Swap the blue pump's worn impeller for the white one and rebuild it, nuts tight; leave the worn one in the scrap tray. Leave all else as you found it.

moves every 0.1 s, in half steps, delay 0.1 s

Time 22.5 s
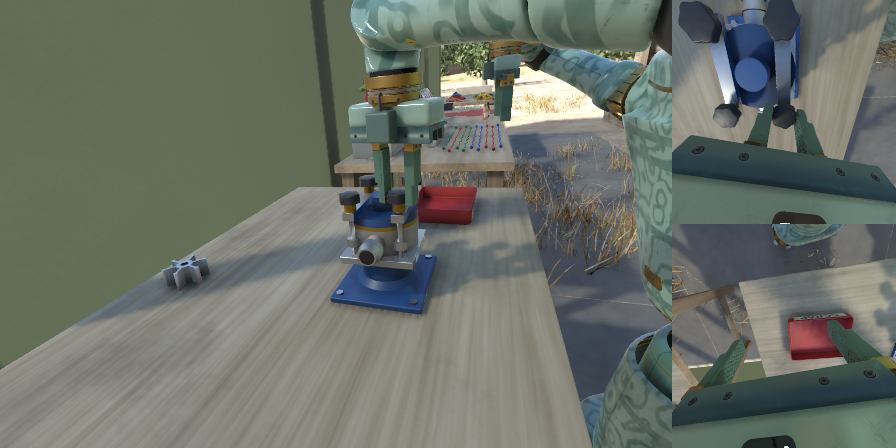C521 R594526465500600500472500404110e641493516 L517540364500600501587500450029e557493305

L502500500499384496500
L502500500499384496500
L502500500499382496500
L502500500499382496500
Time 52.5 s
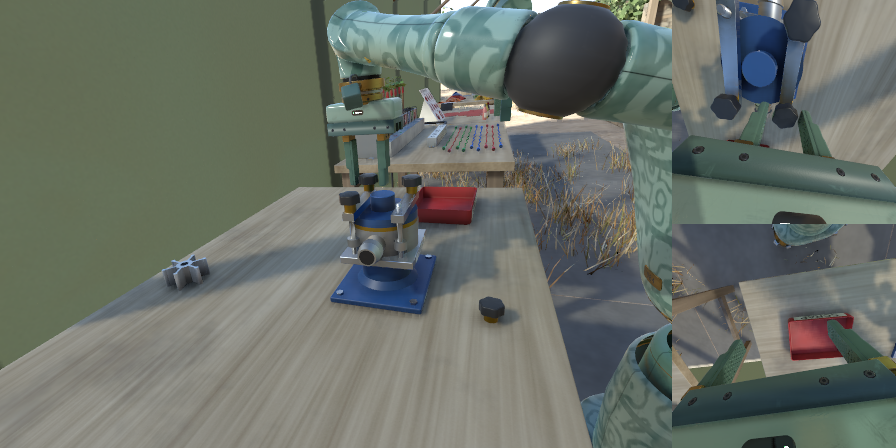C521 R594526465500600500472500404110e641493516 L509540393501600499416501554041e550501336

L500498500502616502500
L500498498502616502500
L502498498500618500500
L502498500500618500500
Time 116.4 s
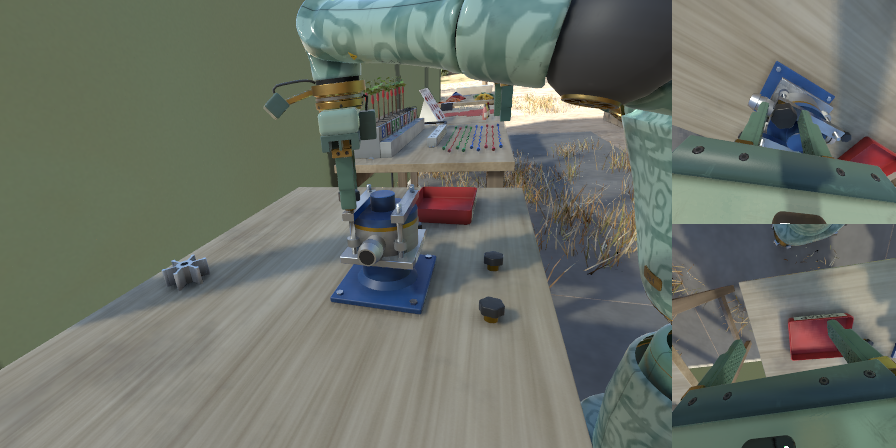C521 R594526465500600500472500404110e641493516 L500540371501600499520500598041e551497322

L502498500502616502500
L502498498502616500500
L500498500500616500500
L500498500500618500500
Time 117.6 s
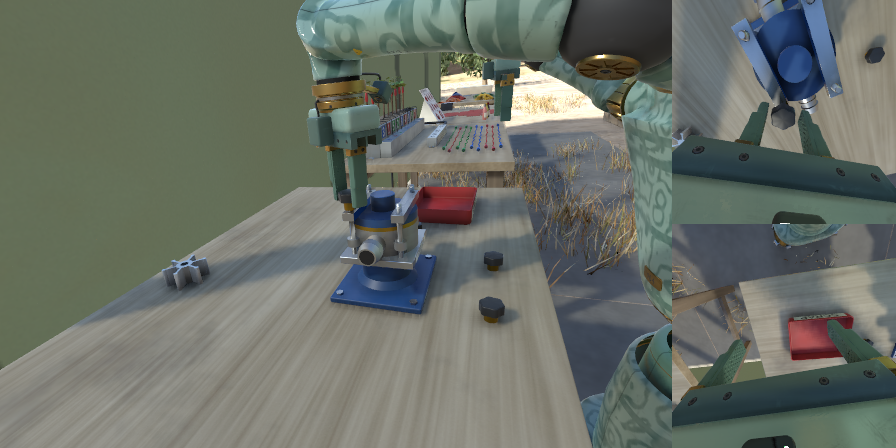C521 R594526465500600500472500404110e641493516 L500540371501600499549499413041e553492323

hold
L502498498500450500460
L502498498500400498500
L502498500500384498500
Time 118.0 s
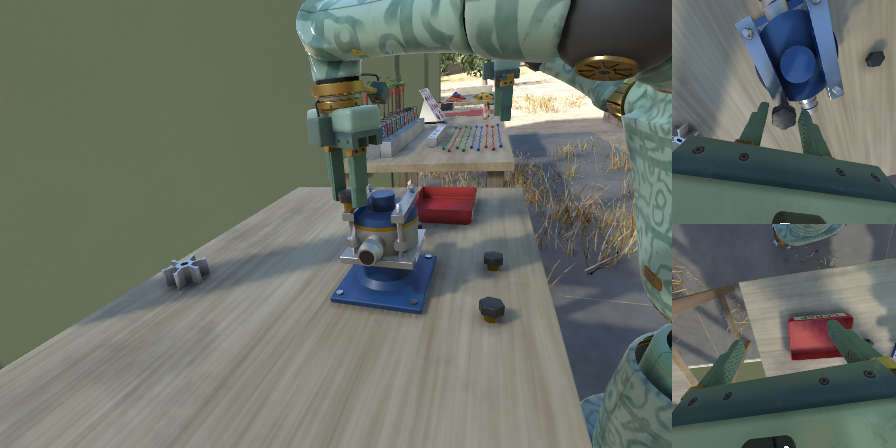C521 R594526465500600500472500404110e641493516 L500540371501600499562499421035e553493323

L502498500500382500500
L502498500500384500500e496512499
L502498500500384498500
L502498500500382498500
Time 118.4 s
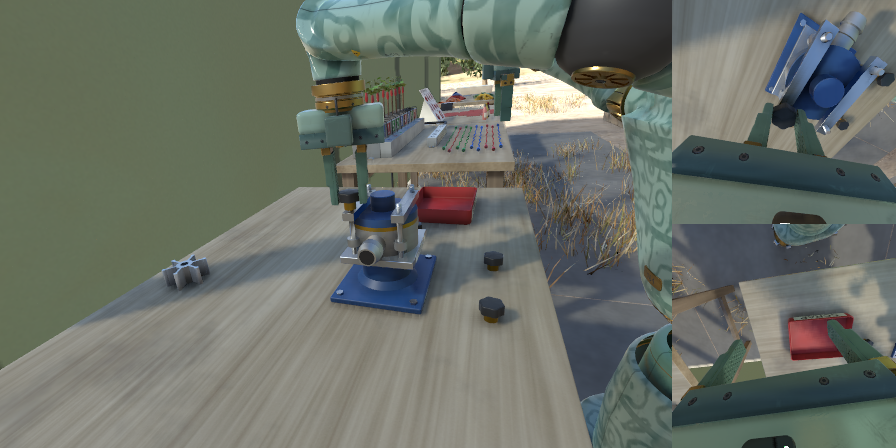C521 R594526465500600500472500404110e641493516 L500540371501600500600499498029e552494322

L502498500500382498500
L500498500500384498500
L500498500500384498500
L500498500500382498500
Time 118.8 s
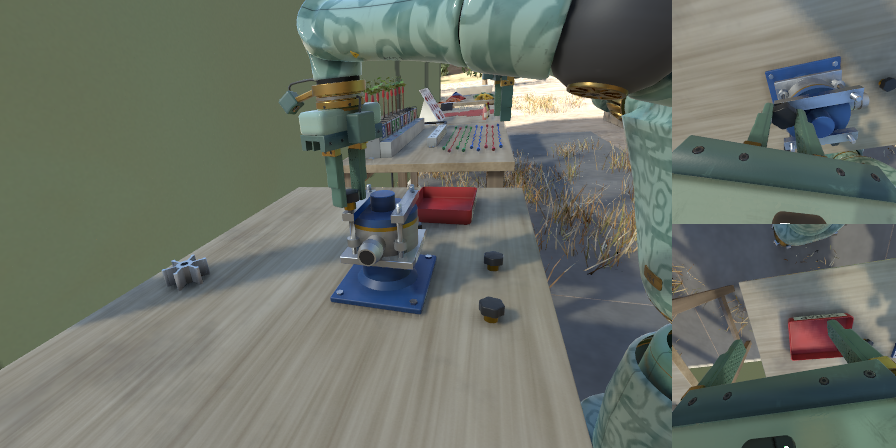C521 R594526465500600500472500404110e641493516 L500540371500600500564500577029e551496322

L500498500500382498500
L500498500500382498500
L500498500500382498500
L500498498500384498500e494518501
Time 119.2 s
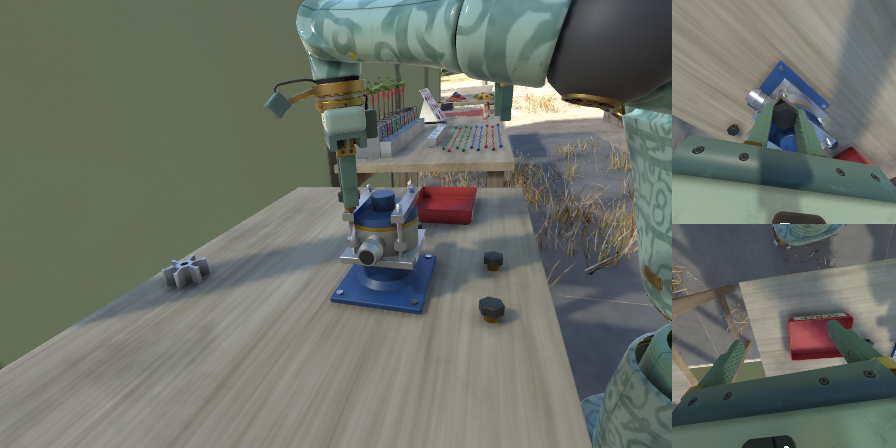C521 R594526465500600500472500404110e641493516 L500540371501600500479501598029e551498322

L500498498498384498500
L500498500498382498500
L500498500498382498500
L500498498498382498500
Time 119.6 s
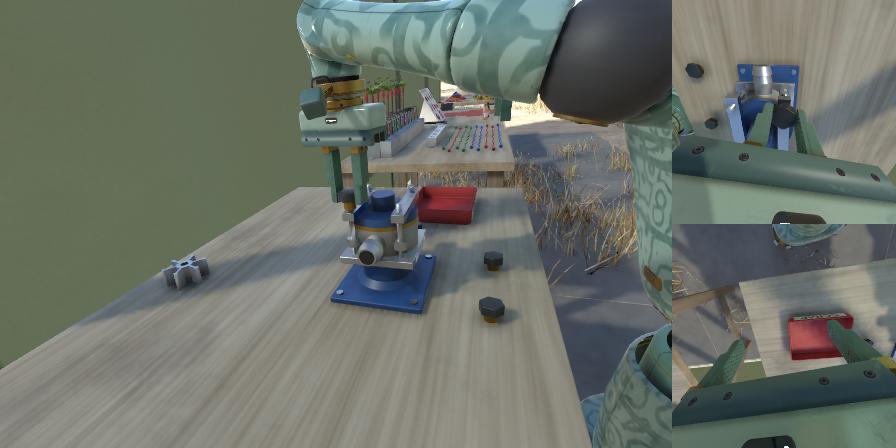C521 R594526465500600500472500404110e641493516 L500540371500600500411500545029e550501322

L502498498500384498500
L502498498500384498500
L502500500500382498500
L502500500500382498500
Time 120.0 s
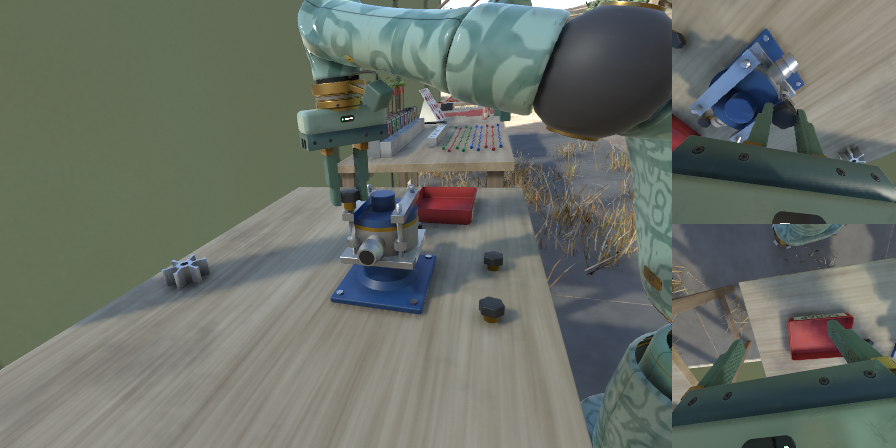C521 R594526465500600500472500404110e641493516 L500540371500600500409500459029e549504322

L502500500500386498500
L502500500500404498500
L502500500500422498500
L502500500500432498512
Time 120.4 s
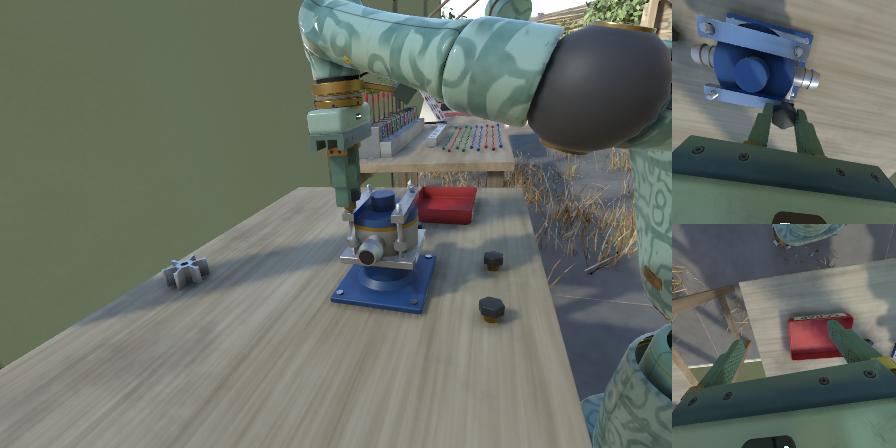C521 R594526465500600500472500404110e641493516 L500540371500600499469499405029e548506323

L502500500500482498500
L502500500502558498500
L502496500502604500500
L502496500502616502500
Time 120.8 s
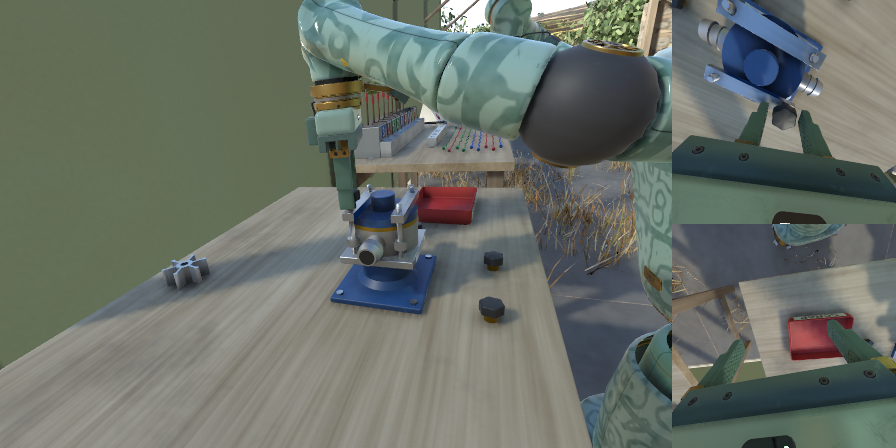C521 R594526465500600500472500404110e641493516 L500540371501600499477500403041e548509324

L502498500500616500500
L500500498500616500500
L502498500502616500500
L502498500502618502500
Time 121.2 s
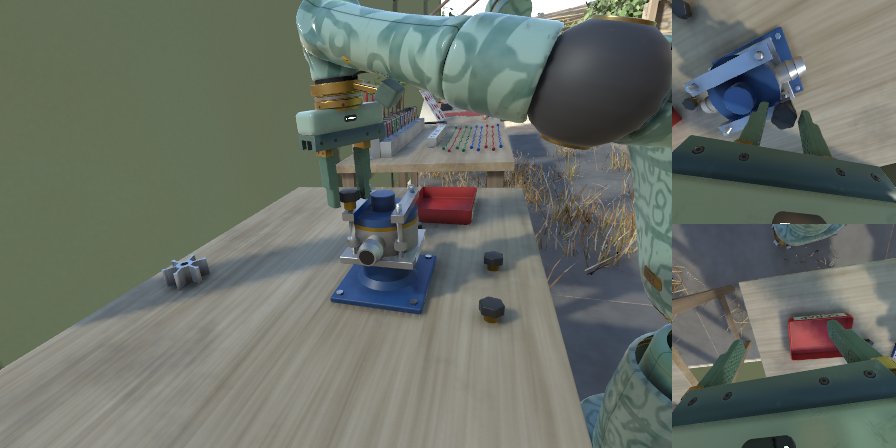C521 R594526465500600500472500404110e641493516 L500540371501600499410501457041e549505323

L502498500500618502500
L500498498500616502500
L500498500502616500500
L502498500502616500500
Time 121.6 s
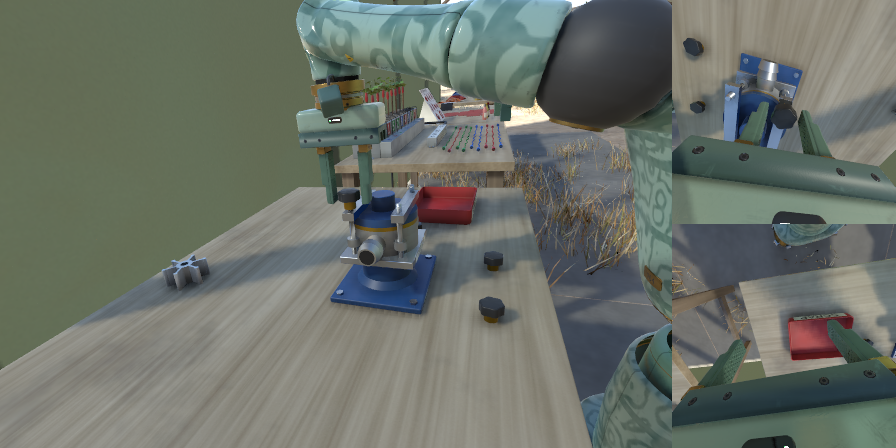C521 R594526465500600500472500404110e641493516 L500540371501600499410501544041e550501322

L502498500500618502500
L500498498500616502500
L502498500500616500500
L502498500502616500500
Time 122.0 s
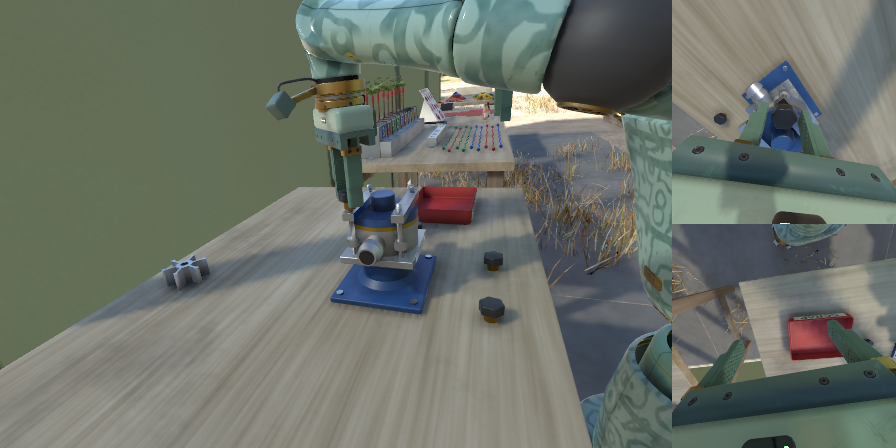C521 R594526465500600500472500404110e641493516 L500540371501600499478501597041e550499322

L502498500502618500500
L500498500502618502500
L500498500500616502500
L502498498500616502500
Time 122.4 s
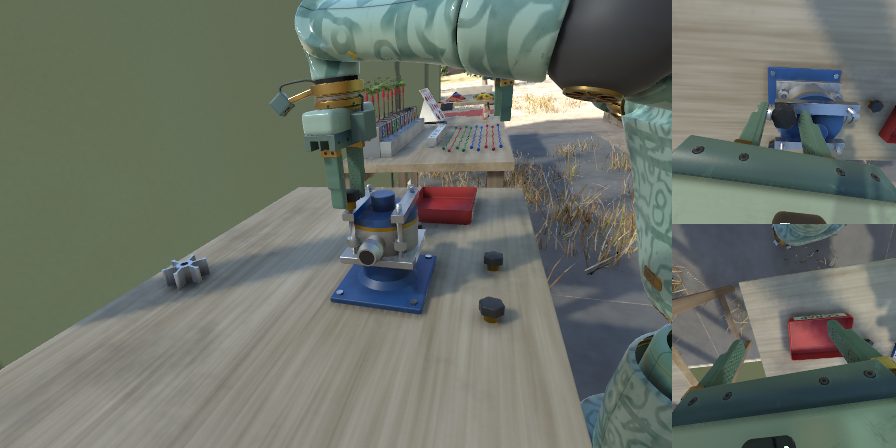C521 R594526465500600500472500404110e641493516 L500540371501600500562499578041e551496322

L502498500502618500500
L500498500500616500500
L502498500500616500500
L502498500500618500500
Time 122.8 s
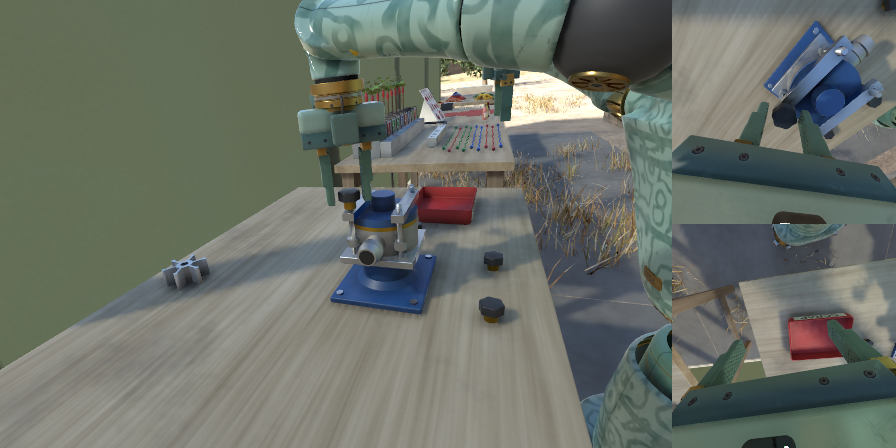C521 R594526465500600500472500404110e641493516 L500540371501600499600499501041e552494323

L500500498502616502500
L502498500502616500460
L502498500500554500500
L502498500500458500500
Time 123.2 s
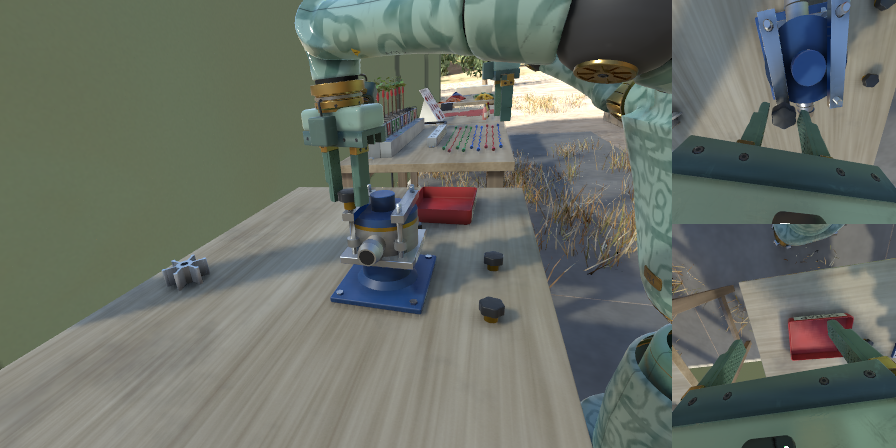C521 R594526465500600500472500404110e641493516 L500540371501600500563499422029e552493323

L502498500500400500500
L502498500500384500500
L502498500500384500500
L502498500498384498500
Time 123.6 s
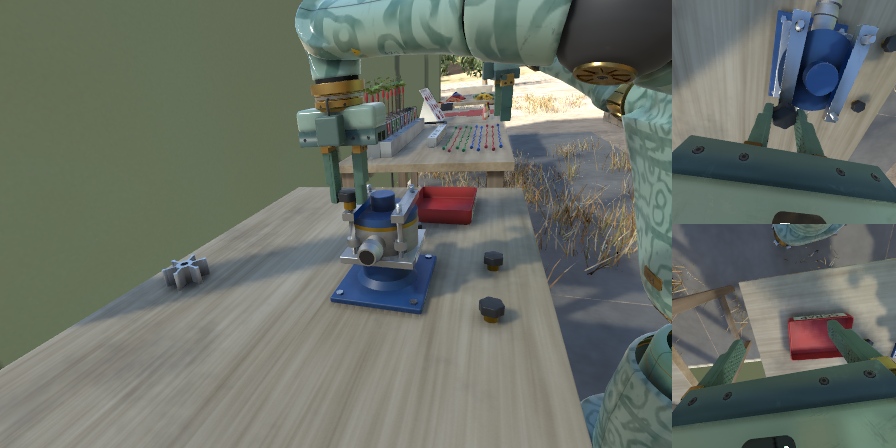C521 R594526465500600500472500404110e641493516 L500540371501600500595499468029e552493322

L500498500500382498500
L500498500500382498500e494514503
L500498500500384498500
L500498500500384498500
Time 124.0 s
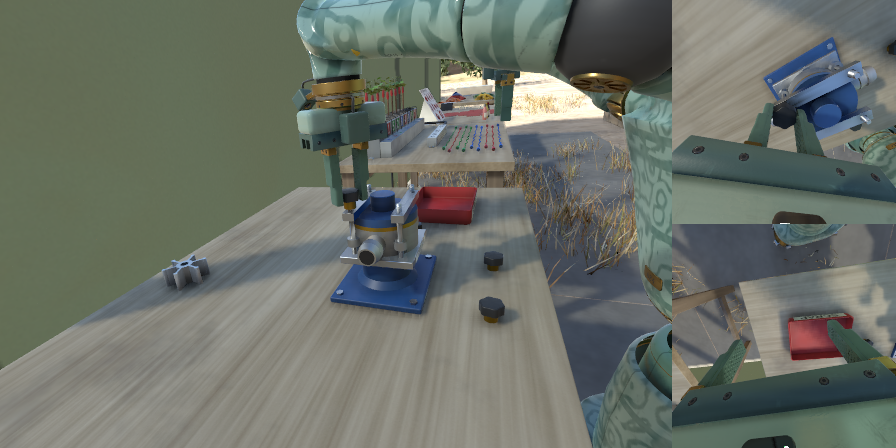C521 R594526465500600500472500404110e641493516 L500540371500600499584500554029e552495322

L500498500500382498500
L498498500500382498500
L498498500500382498500
L498498500500382500500
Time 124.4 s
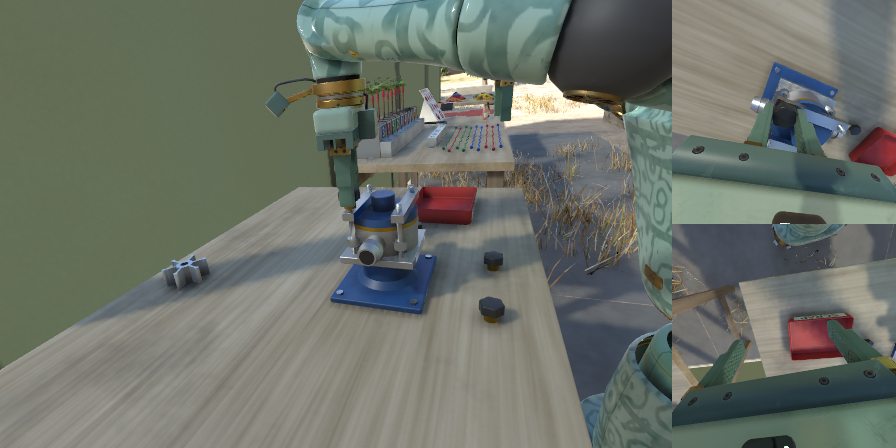C521 R594526465500600500472500404110e641493516 L500540371501600499511501599029e551497322

L498498498500384500500
L498498498500384500500
L498498498500382500500
L500498498500382500500
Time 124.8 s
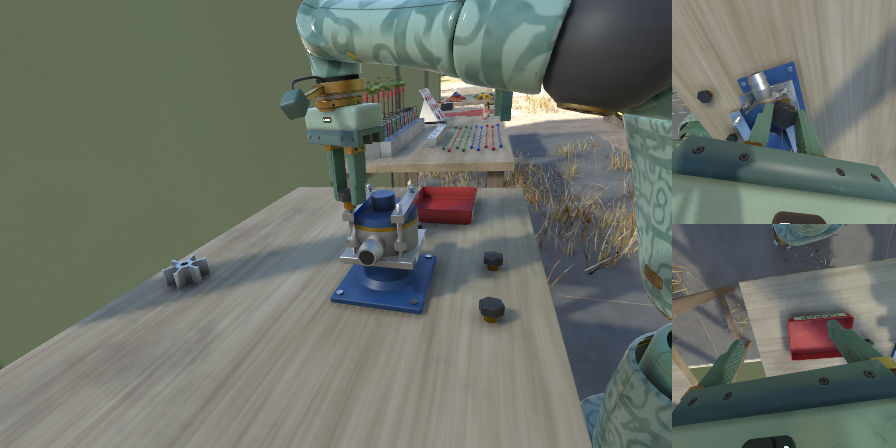C521 R594526465500600500472500404110e641493516 L500540371501600500430501571029e550499322

L500498498498382498500
L500498498498382498500e495516507
L500498498500384498500
L500500498500384498500
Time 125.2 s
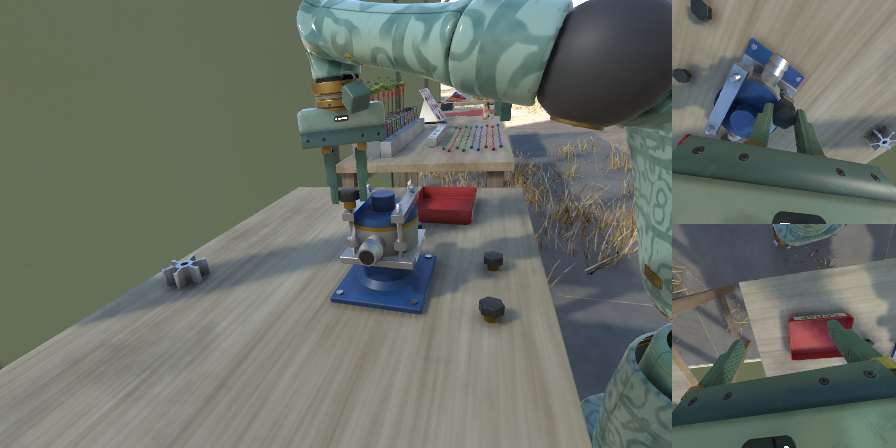C521 R594526465500600500472500404110e641493516 L500539371501600500401501489029e549502323

L502498498498384500500
L502498498498382500500
L502500500500396498500
L502500500500416498500
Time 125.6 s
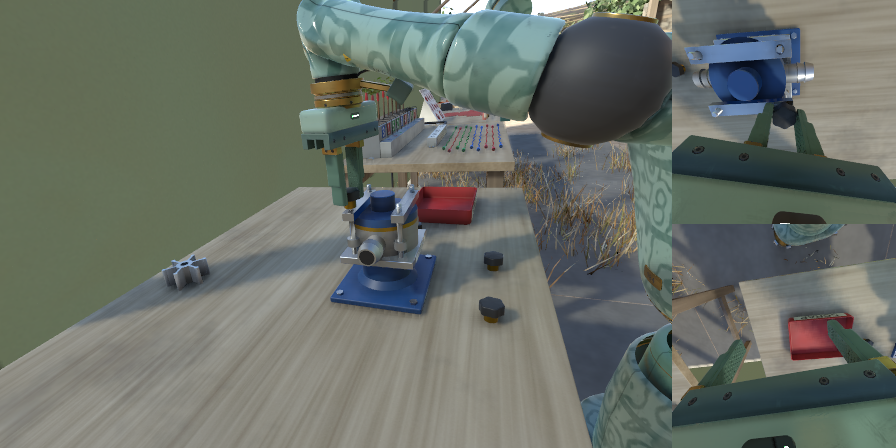C521 R594526465500600500472500404110e641493516 L500539371501600500447500415029e549505323

L502498500498428500500e497522505
L504498499498440500500
L504494499500468500500
L504490499
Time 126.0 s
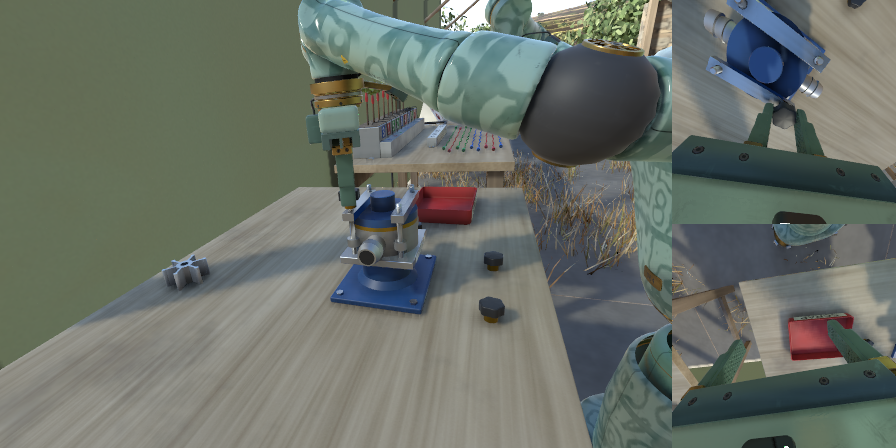C521 R594526465500600500472500404110e641493516 L500539371501600499501499400029e548510324

L504492499500500500500
L502496500
hold
hold
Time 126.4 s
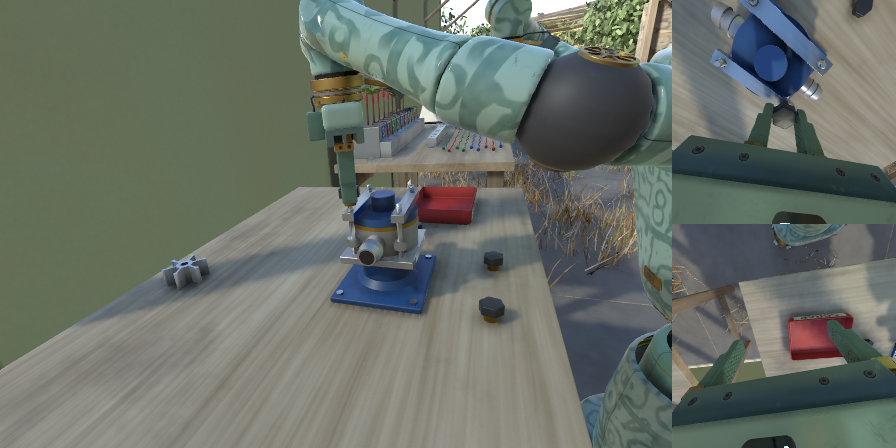C521 R594526465500600500472500404110e641493516 L500538371501600499506499400029e547510325

L504474499500524500500
L510454499500546500500e510450499
L538462495500552500500e512460470
L563480489502552500500
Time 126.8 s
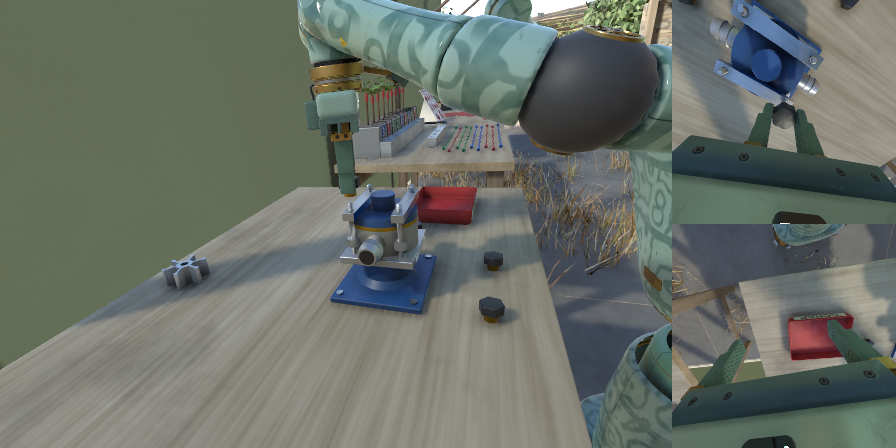C521 R594526465500600500472500404110e641493516 L501534371501600499488499401029e548505325

L577492487502570500500
L587496485500592498500
L597496486500600498500
L605500485500604498500
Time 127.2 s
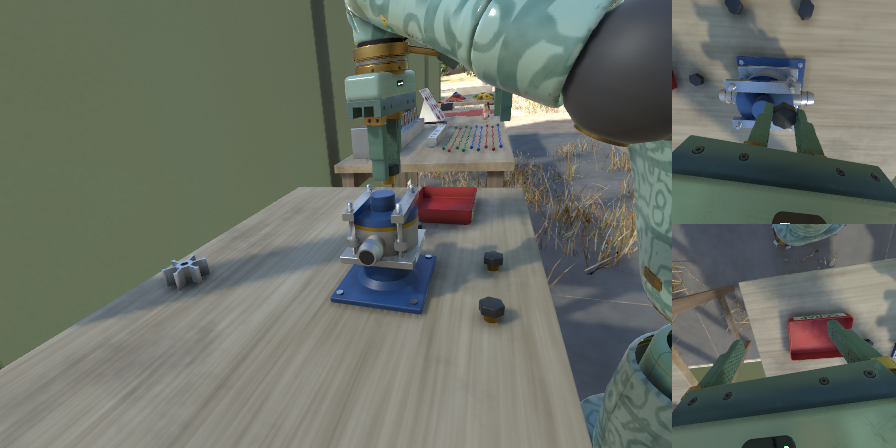C521 R594526465500600500472500404110e641493516 L516531369500600499438500421029e551503312

L603514483500604498500
L593528485502602498500
L577544489502602498500
L561556491500602500500
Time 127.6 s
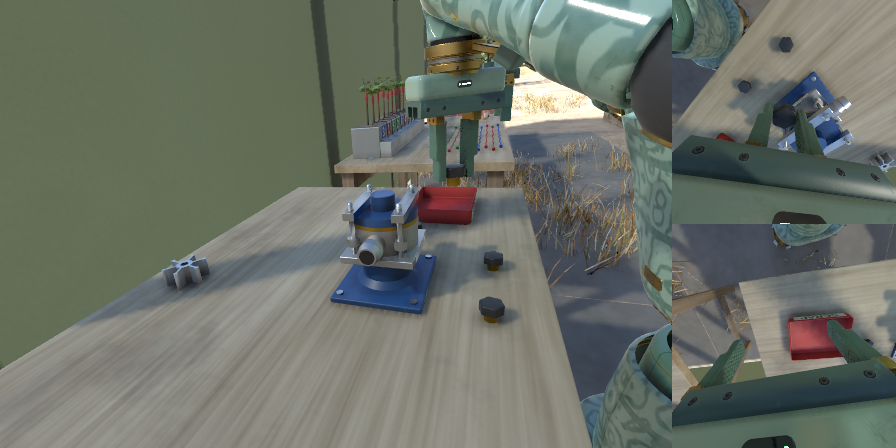C521 R594526465500600500472500404110e641493516 L538534366500600500401500488029e554504301

L546568493500602500500
L534578495502602498500
L521592495502602498500
L512600496502600500500
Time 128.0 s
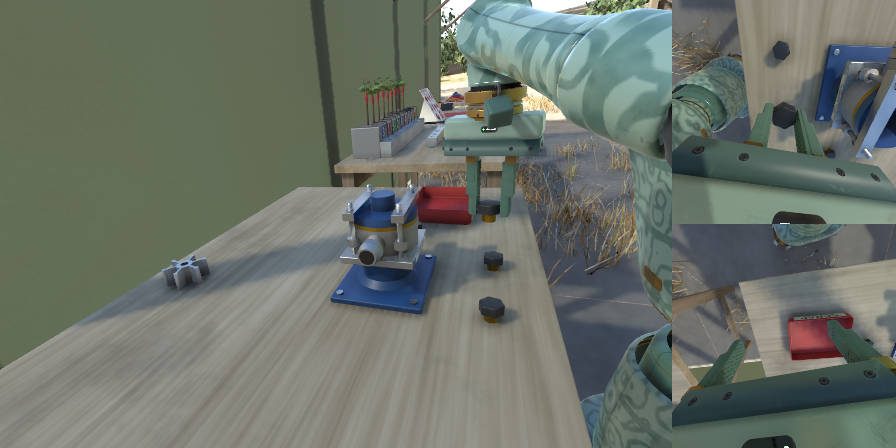C521 R594526465500600500472500404110e641493516 L548549364501600499422501562029e555511295

L506594499502588502500
L504580499502572502500
L502558500500544502500
L500536500500516500500
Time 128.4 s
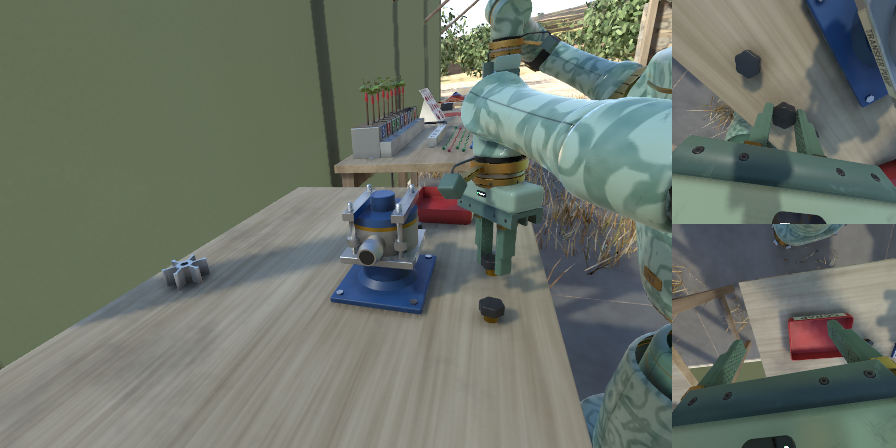C521 R594526465500600500472500404110e641493516 L550570364501600500478501597029e556520293

L502516500500504500500
hold
hold
L500498500
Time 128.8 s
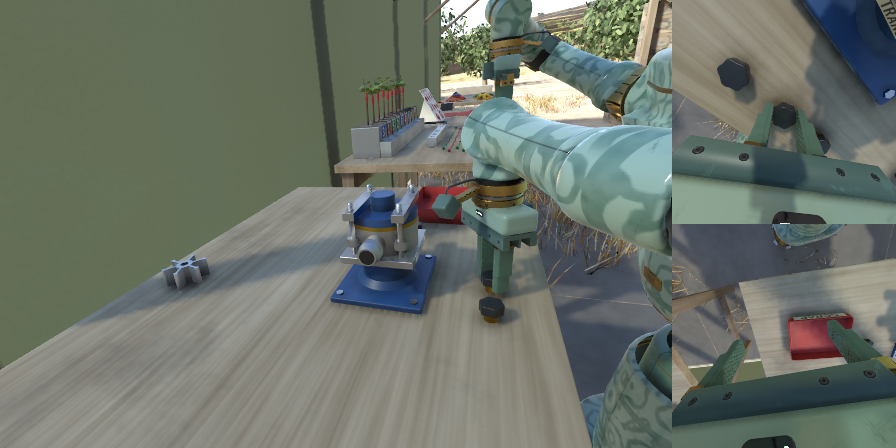C521 R594526465500600500472500404110e641493516 L550575364501600499486501599029e556522292

L500498500500500500515
hold
hold
hold
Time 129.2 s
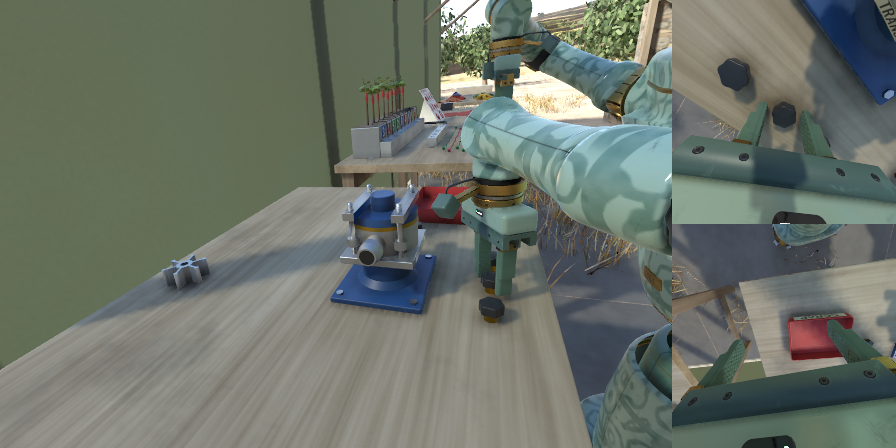C521 R594526465500600500472500404110e641493516 L550575364501600499486501599044e556522292

L500496500500498500500
L500476500500492500500
L500448500500484500497
L498420502500470500500
L495400505500454500496
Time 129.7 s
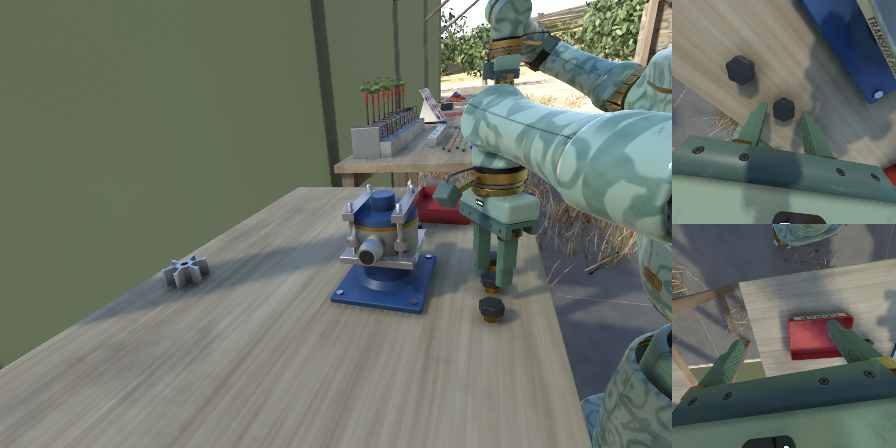C521 R594526465500600500472500404110e641493516 L550570364501600500479501598041e556520293

L482396515498444500500
L467398525498438500497
L449414540500434500500
L432434550500434500497
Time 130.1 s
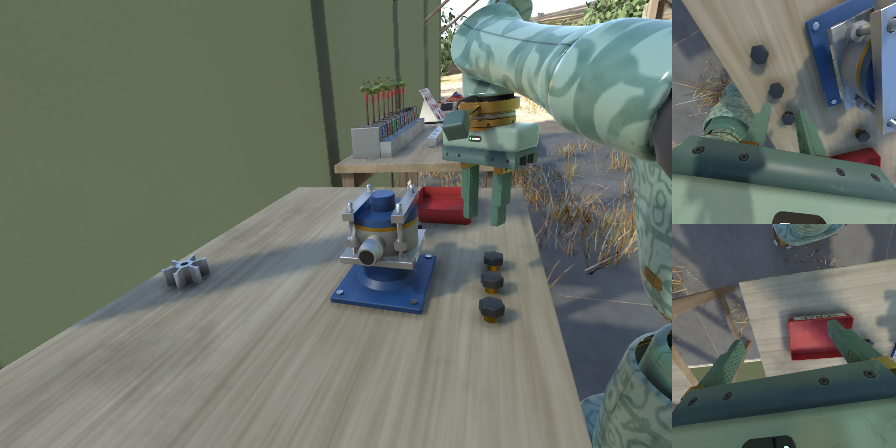C521 R594526465500600500472500404110e641493516 L546547367501600499442501581034e554509298

L423456558500440498500
L423476558500448500500
L440492545498462502500
L460498530498476502500
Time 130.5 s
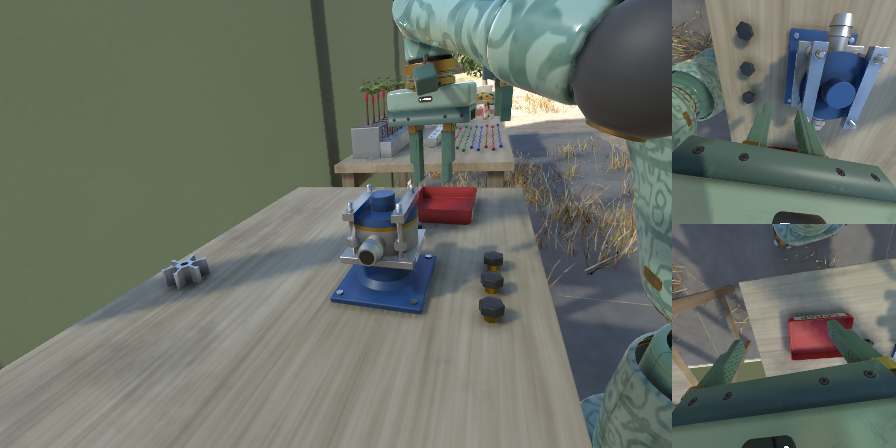C521 R594526465500600500472500404110e641493516 L530537379502600500412502547031e551502314

L480500515500488502500
hold
hold
hold
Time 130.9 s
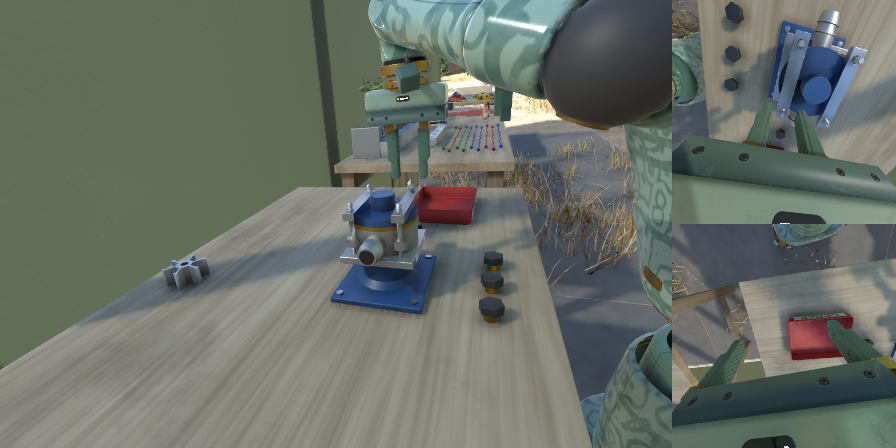C521 R594526465500600500472500404110e641493516 L524536383501600499407502536031e550501320

L500518498
L500534498500500502500
L500540500
L502536500
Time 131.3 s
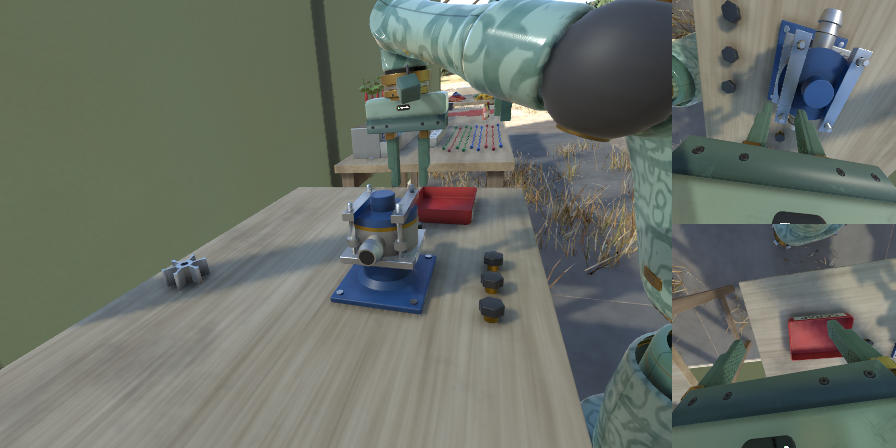C521 R594526465500600500472500404110e641493516 L524540383500600499407501536031e549504319

L502524500
L502510500500500500469
hold
hold
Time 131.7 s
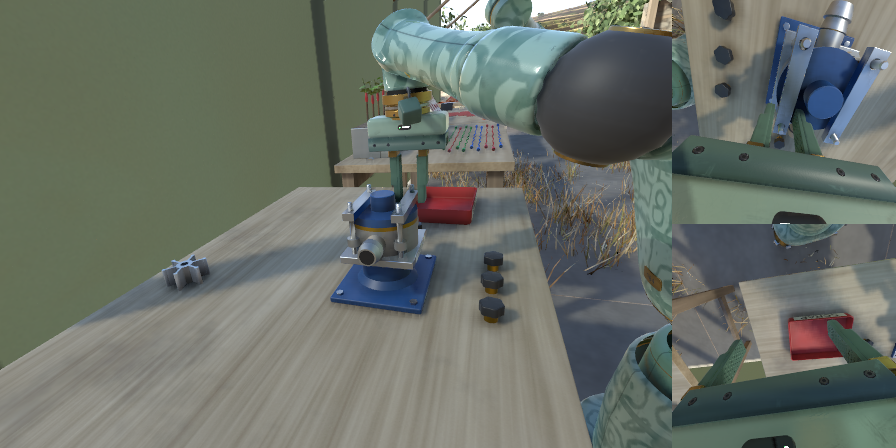C521 R594526465500600500472500404110e641493516 L524546383500600499407500536018e549508318

hold
L502496498
L502476498
L500454500500502500500
L502438500500506500500
